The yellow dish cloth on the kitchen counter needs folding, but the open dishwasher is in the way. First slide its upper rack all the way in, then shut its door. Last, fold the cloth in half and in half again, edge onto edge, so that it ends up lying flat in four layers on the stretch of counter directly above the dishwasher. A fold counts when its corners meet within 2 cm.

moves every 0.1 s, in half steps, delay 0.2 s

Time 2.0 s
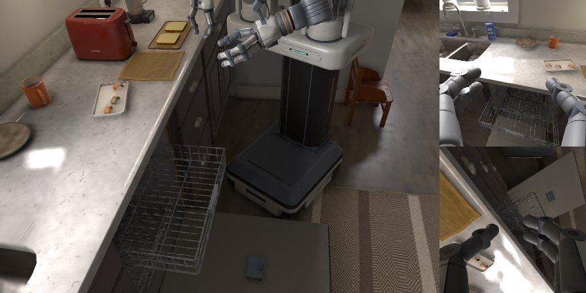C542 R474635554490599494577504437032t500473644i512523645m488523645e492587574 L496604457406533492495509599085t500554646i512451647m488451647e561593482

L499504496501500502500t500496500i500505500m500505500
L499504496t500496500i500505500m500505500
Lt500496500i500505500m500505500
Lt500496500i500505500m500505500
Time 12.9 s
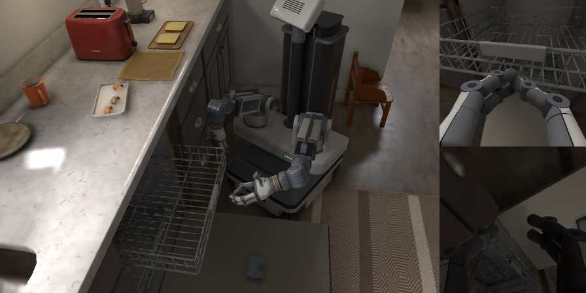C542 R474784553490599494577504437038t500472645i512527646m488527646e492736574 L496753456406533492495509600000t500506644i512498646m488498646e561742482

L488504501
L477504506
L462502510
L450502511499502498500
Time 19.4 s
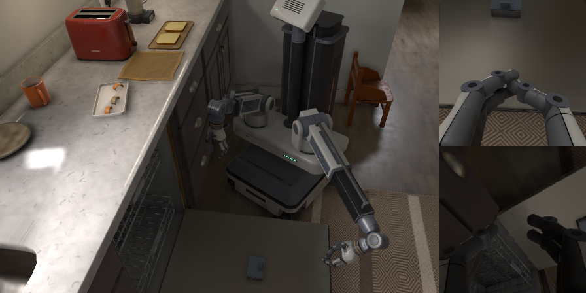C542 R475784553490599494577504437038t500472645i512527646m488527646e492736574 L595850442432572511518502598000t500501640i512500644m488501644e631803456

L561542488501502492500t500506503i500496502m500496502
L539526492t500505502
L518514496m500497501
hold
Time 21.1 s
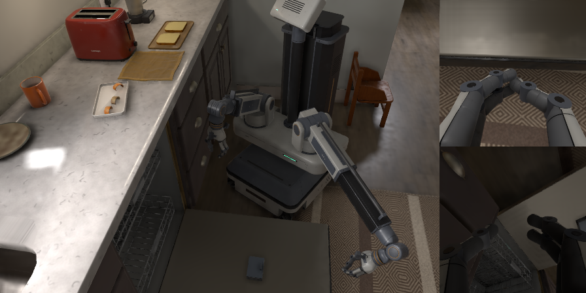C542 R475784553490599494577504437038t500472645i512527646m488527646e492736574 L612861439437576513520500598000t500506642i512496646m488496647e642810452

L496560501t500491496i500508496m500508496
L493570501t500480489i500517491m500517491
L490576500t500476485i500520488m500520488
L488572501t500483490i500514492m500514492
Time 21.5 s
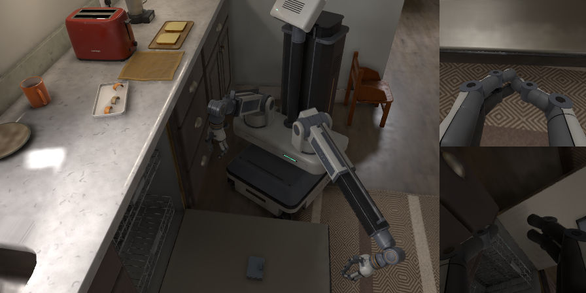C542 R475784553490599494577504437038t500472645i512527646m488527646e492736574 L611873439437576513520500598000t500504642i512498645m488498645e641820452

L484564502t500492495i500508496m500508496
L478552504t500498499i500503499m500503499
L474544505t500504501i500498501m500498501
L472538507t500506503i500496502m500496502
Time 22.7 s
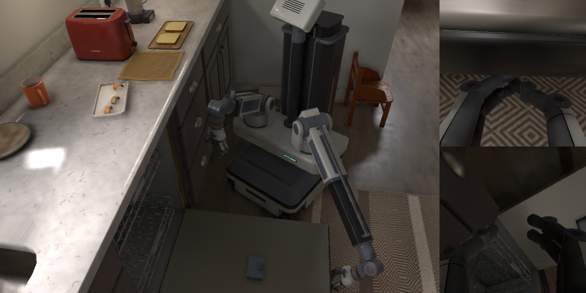C542 R475784553490599494577504437038t500472645i512527646m488527646e492736574 L598897442437576513520500598000t500502641i512499645m488499645e630840454

Lt500495497i500506497m500506497
Lt500501500i500501500m500501500
Lt500507503i500496502m500496502
L500502500
L498494501t500505502
L494482502
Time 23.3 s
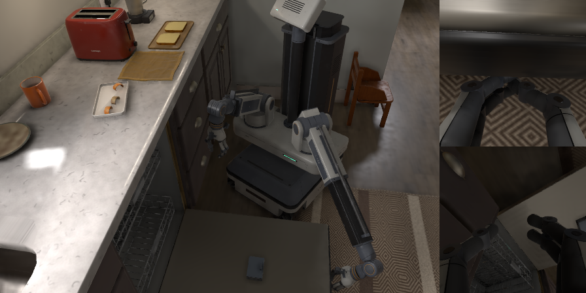C542 R475784553490599494577504437038t500472645i512527646m488527646e492736574 L598897442437576513520500598000t500504641i512498646m488498646e630841454

L488468501
L486454501501500502500t500496498i500504498m500504498
L482434504t500484492i500513493m500513493
L478414504501502504500t500475485i500520488m500520488
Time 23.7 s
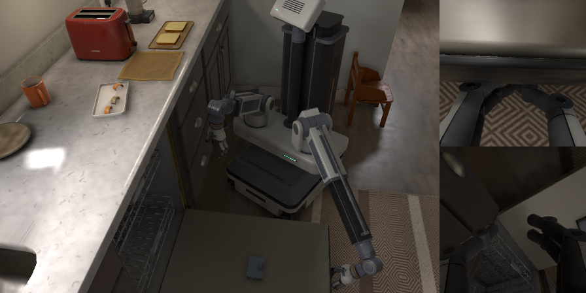C542 R475784553490599494577504437038t500472645i512527646m488527646e492736574 L597892442437577513520500598000t500507643i512496646m488496647e629835455

L472392507499502506500t500479487i500518490m500517490
L472378507t500487493i500512494m500511494
L468368507501504504500t500495497i500506497m500506497
L463368508501504504500t500501500i500501500m500501500
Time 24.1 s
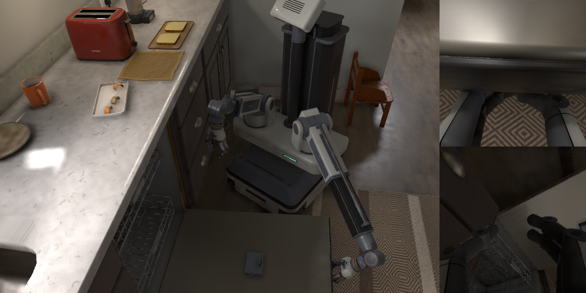C542 R475784553490599494577504437038t500472645i512527646m488527646e492736574 L594872442434574512519500598000t500500640i512500644m488500644e627816457

L457368510498504504500t500506503i500497502m500496502
L453370511498502504500i500497502
L449370512498500504500t500505502
L449372512497498505500
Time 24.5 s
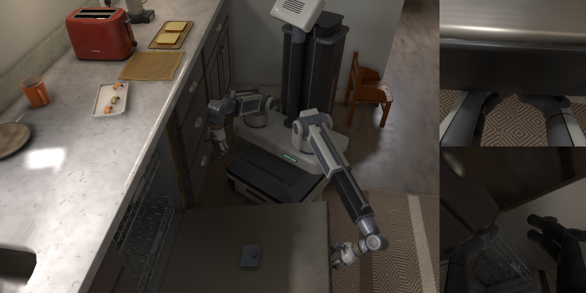C542 R475784553490599494577504437038t500472645i512527646m488527646e492736574 L587843444431572512518501598000t500503642i512497646m488497646e622794460

L444372513492496506500t500503501
L440376514492494506500t500496499i500504498m500504499
R500502500 L435378515492494506500t500484492i500514493m500513494
L431380516493494508500t500475485i500521488m500521488
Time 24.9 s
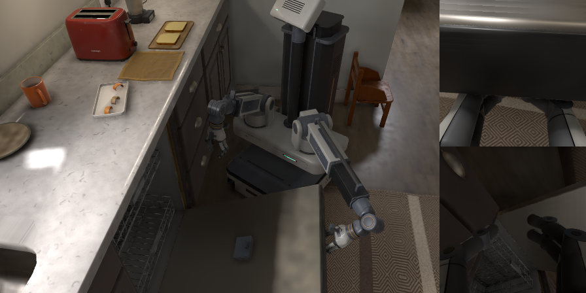C542 R475784553490599494577504437038t500472645i512527646m488527646e492736574 L577815446428569507515505599000t500507643i512495647m488496646e614772466

L428384518493492508500t500479487i500518490m500518490
L422388518492490506500t500487493i500512494m500511494
L418392518491490507500t500495497i500506497m500505498
L414394519492492509500t500501500i500501500m500500501
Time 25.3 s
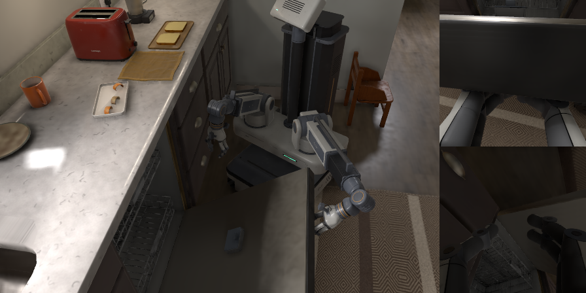C542 R475784553490599494577504437038t500472645i512527646m488527646e492736574 L562789450425566499508510599000t500500641i512499645m488500644e603753474

R500502497 L411396519493492508500t500506502i500497501m500496502
L409398520492492506500t500506502
L405402521492490506500m500497501
L402406521493490508500i500498501
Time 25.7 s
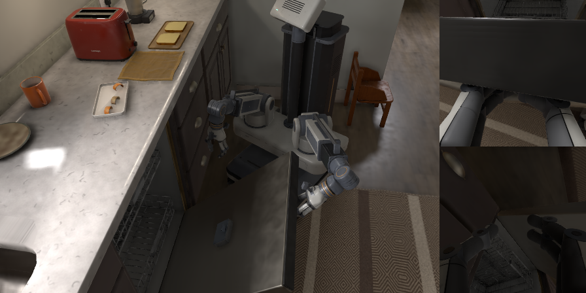C542 R475784553490599494577504437038t500472645i512527646m488527646e492736574 L544766453423563490501516599000t500504642i512497646m488498646e589736482

L400410522492490509500
L398416522492490506500i500499500
L392422524493490508500t500490495i500508496m500508496
L389426523493492508500t500480489i500517491m500517491
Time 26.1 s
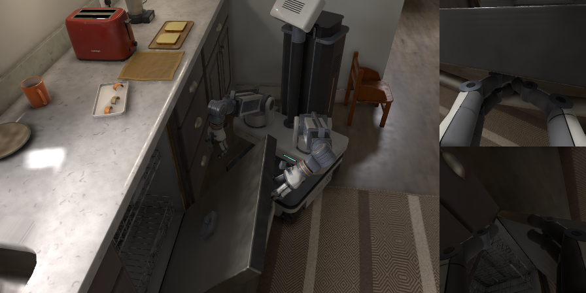C542 R475784553490599494577504437038t500472645i512527646m488527646e492736574 L523746458421559481492522597000t500507643i512496647m488496647e572722491

L386432526492492506500t500475485i500521488m500521488
L380438525492490506500t500484491i500516492m500515492
L378446526495490506500t500492495i500509495m500508495
L376452526495492506500t500499499i500504499m500503499
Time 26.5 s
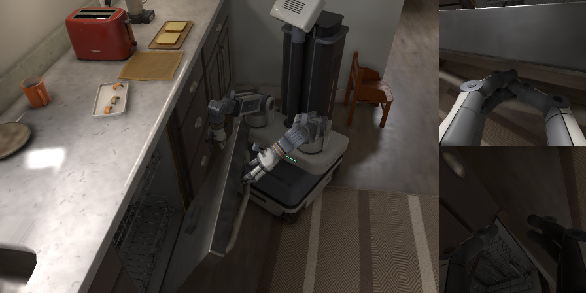C542 R475784553490599494577504437038t500472645i512527646m488527646e493736574 L498730463421554472485526595000t500500640i512499645m488500645e552711498

L373456526497494505500t500504502i500499501m500498501
L373460526498496507500t500507503i500497502m500496502
L374468524t500506502
L376476523501500504500
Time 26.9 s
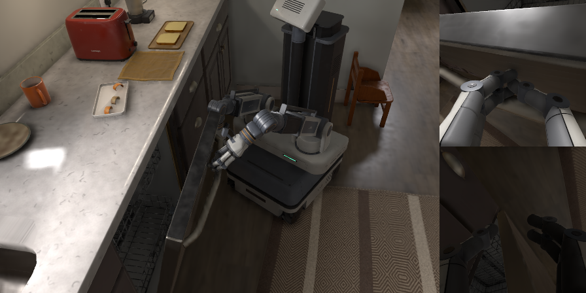C542 R475784553490599494577504437038t500472645i512527646m488527646e493736574 L471719469421551466478528593000t500503641i512498646m488498646e529703505

L391482519
L411488516500500503500m500501500
L433494512t500490496i500508496m500509496
L448498508500500503500t500479489i500517491m500517491
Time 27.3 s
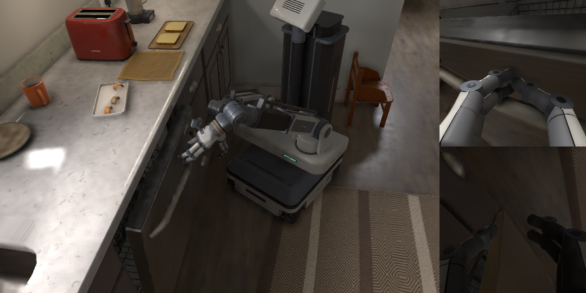C542 R475784553490599494577504437038t500472645i512527646m488527646e493736574 L447713474420549466477528593000t500507643i512496647m488495647e509698508

L459500506t500475484i500521487m500520487
L467500506t500483490i500515492m500515492
L479506499t500492495i500508495m500509495
L487502500t500498499i500503499m500503499
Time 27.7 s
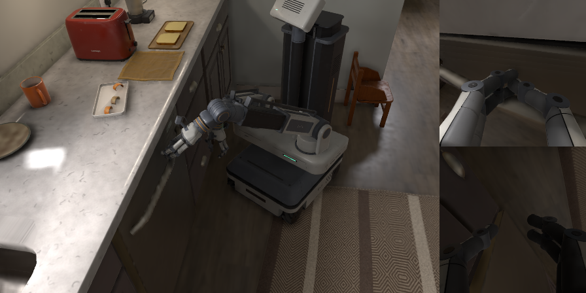C542 R475784553490599494577504437038t500472645i512527646m488527646e493736574 L435711477419547466477528593000t500500640i512500644m488500644e501697509

R499502498 L487502500t500504502i500497502m500498501
Lt500507503i500495503m500496502
L489502499t500506502
Li500495503
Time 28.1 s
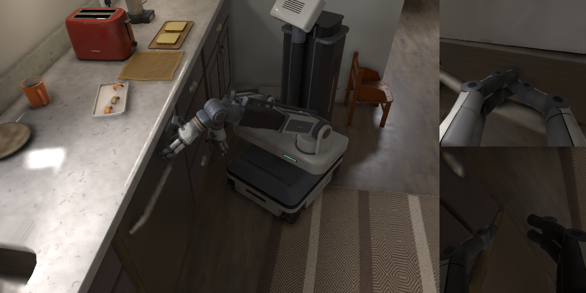C542 R475784553490599494577504437038t500472645i512527646m488527646e493736574 L434711477419547465476528593000t500503641i512500644m488498646e500697509

L492502499
R502504499500506500500 L503496500t500504501
R502504499500516500500 L518490501
R502506499500528500500 L546484500t500503501
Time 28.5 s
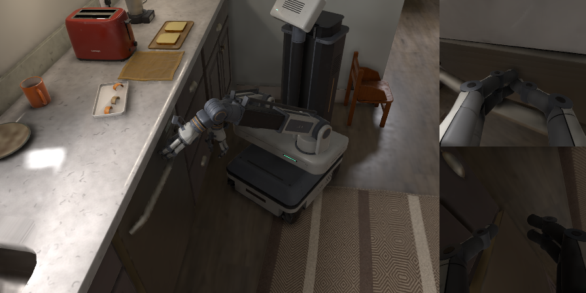C542 R475784553490599494576504435038t500472645i512527646m488527646e492736574 L435711477419547465477528593000t500506642i512497646m488496647e500697510

R502506499499538498500 L570480501t500491496i500507496m500508496
R502508499499544498500 L579482504499502498500t500480490i500517491m500517491
R500508500499548498500 L577492508498508497500t500478487i500519489m500519489
R500510500499552498500 L567516514494516492500t500491494i500507495m500507495
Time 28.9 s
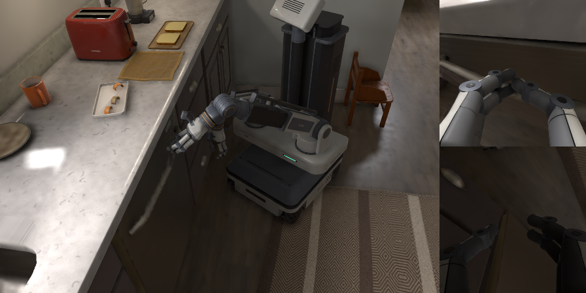C542 R475785553489599496557503418038t500472645i512527646m488527646e493737573 L447707478419547466477528593000t500504641i512498645m488499645e512694511

R503510500497554500500 L553544522489524486500t500514502i500486501m500486501
R503510500497556500500 L542570528485532481500t500529504i500473503m500478502
R502510499498556497500 L536584530483538478500t500530505i500476503m500472503
R502510499498558497500 L533592533480540478500t500520503i500480502
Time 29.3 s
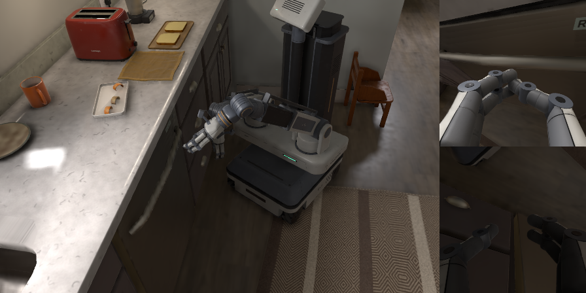C542 R475787554489599498520500402038t500472645i512527646m488527646e493738573 L459714484418552476496537593004t500512641i512490645m488491645e523699511

R500510500499558498500 L531592534480542478500i500490501
R502510499499558498500 L531592534482542476500t500501501i500495500m500496500
R502510499496558498500 L531590534482540476500i500499500
R503510500496558498500 L533590535482540476500
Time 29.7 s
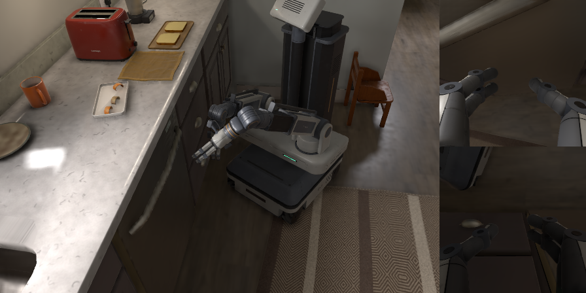C542 R475789554490600501477498403038t500472645i512527646m488528646e493740572 L466734492423563491530548582043t500531644i512471647m488471647e528710511

R501510502499558498500 L533590535482540476500
R500510500499558498500 L530592535480542475500
R502510499499558498500 L530592535479542476500m500501500
R502510499498558497500 L530592535480540478500t500499501i500501500
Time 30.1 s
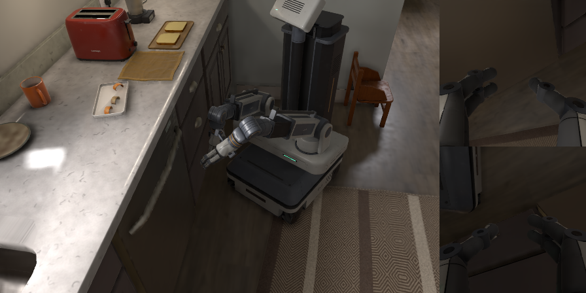C542 R476791554492600502438497422038t500472645i512528646m488528646e492741571 L474754500435576503561551561042t500531645i512471647m488471647e528721513

R500510500496558498500 L530590535482540476500
R500510500497558500500 L531590537482540476500i500501499
R503510500499558498500 L531590537482540476500t500499500
R503510500499558498500 L531590537482540476500
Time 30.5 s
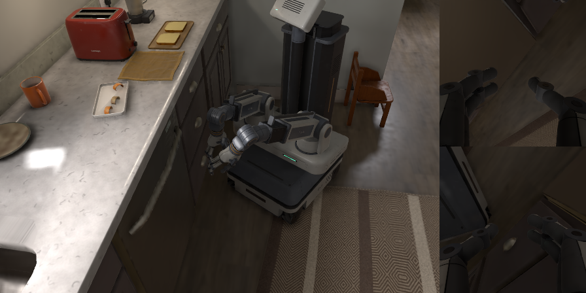C542 R476793554494600502411496455038t500472645i512528646m488528646e491742572 L480773509450586508583545532041t500530646i512471647m488472647e527732518

R500510500498556497500 L530590535480540478500
R500510500498552497500 L529584533481536479500
R500508500499546498500 L525574532485532481500
R502506499500534500500 L517554522489524486500
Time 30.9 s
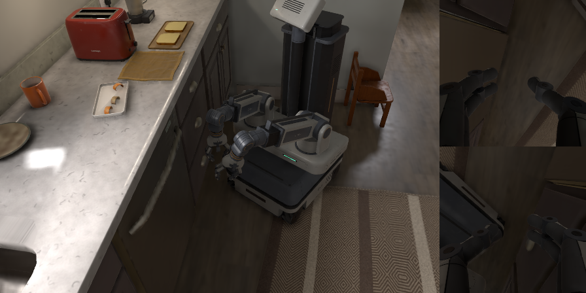C542 R476795555497600502400497495038t500472645i512528646m488528646e490744572 L487792517468594507595533500040t500529646i512472646m488472647e526744526

R502506499500522500500 L511534511493516491500
R502504499500510500500 L505518503
hold
R499500498500500500500
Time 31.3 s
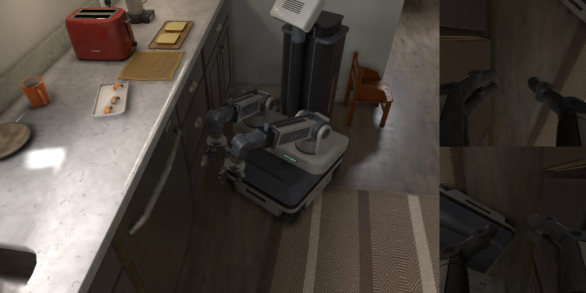C542 R476795555498600502401498514038t500472645i512528646m488528646e490744572 L490801520476597505596525485040t500529646i512472646m488472647e525750530

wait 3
R502502499 L500502500
hold
R500502500
hold
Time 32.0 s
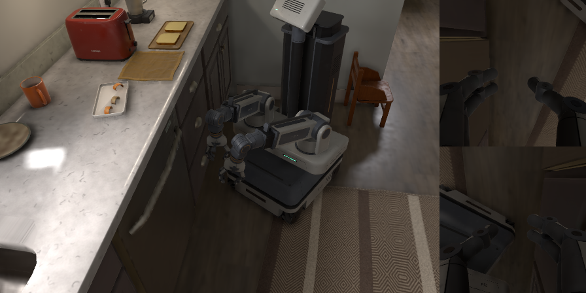C542 R476795555498600502401498514038t500472645i512528646m488528646e490744572 L490801521476597505596525486040t500529646i512472646m488472647e525750530

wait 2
L500500497
R502496499 L500496497
R502488499e500486510 L500490500e499484508
R500482497e500478510 L500482500e499476508
R499476498e499472508 L500476497e499470508
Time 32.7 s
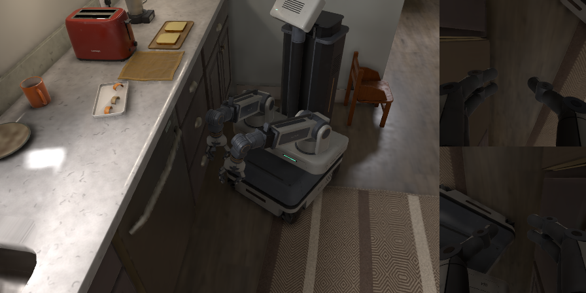C542 R476794555498600502401498514038t500472645i512528646m488528646e490743572 L490800520476597505596525486040t500529646i512472646m488472647e525748530

R499470498e500466510 L500472497e498464507
R499464498e500460510 L500466500e499458508
R500460497e500456510 L500458500e499452508
R502454499e500452510 L500454497e498448507
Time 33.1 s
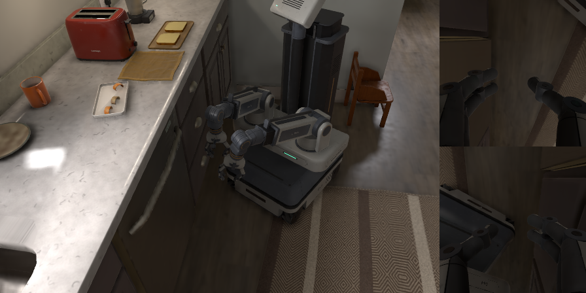C542 R476788555498600502401498514038t500472645i512528646m488528646e490736572 L490793521476597505596525486040t500529646i512472646m488472647e525741530

R502448499e500446510 L500448497e498444507
R500452497e500450510 L500452497e499446508
R499462498e500460510 L500462500e498456507
R500466500e500462510 L500466500e499460508
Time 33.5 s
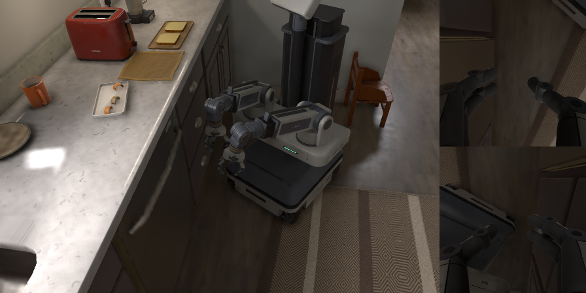C542 R476777555498600502401498514038t500472645i512528646m488528646e490725572 L490782521476597505596525486040t500529646i512472646m488472647e524731530

R502460499e500456510 L499460498e499454508
R500458497e500454510 L500460497e499454508
R500462497e500458510 L500462497e499456508
R499464498e499462511 L500466497e499458508
